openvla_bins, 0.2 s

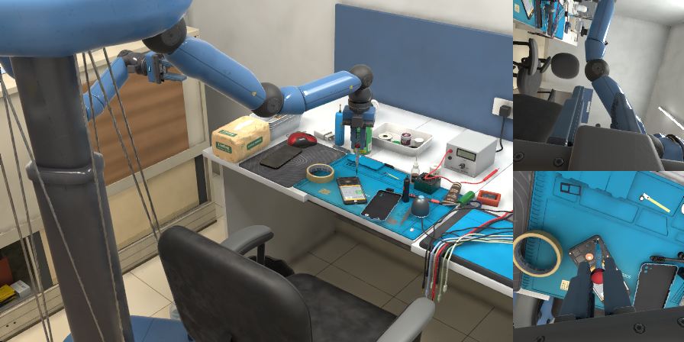R 318 -84 1955, 4 87 49, 96 9 -25, 16. L -241 -317 1981, 85 22 -47, -4 -87 -49, 35. Base. Camera 1774, -4 -87 -49

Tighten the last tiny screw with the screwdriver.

129 128 128 124 57 89 1 128 128 128 128 128 128 94 128 128 128
